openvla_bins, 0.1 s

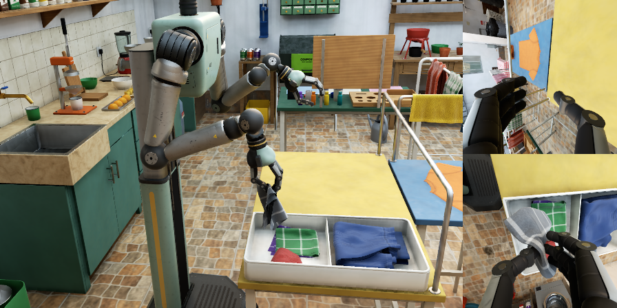R 123 109 1452, 26 91 32, 95 -18 -25, 0, tips 0 -7 144, 23 20 147, 0 11 147, -23 20 146. L 349 -236 1843, 79 61 7, -58 70 42, 45, tips 0 32 145, 23 -31 147, 0 -31 146, -23 -31 147. Base. Camera 869, -4 -93 -37

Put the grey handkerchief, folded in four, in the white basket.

126 132 130 128 123 129 0 128 128 128 128 128 128 128 128 128 128 128 128 128 128 128 128 128 128 91 128 128 128 128 128 128 128 128 128 128 128 128 128 128 128
